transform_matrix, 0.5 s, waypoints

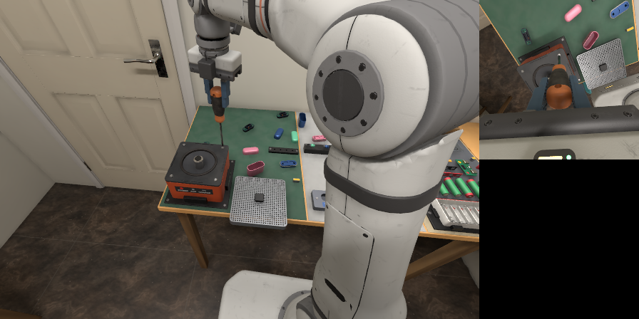R 472 282 271, 0 0 -100, -30 -96 0, 31. Base. Head 8 48. Camera 2 161 579, 66 9 -74, 14 -99 0
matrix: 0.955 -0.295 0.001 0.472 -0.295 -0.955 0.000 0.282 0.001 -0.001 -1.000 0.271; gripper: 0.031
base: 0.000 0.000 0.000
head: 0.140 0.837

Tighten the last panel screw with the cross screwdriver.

matrix: 0.942 0.335 0.001 0.472 0.335 -0.942 -0.001 0.280 0.001 0.001 -1.000 0.272; gripper: 0.022
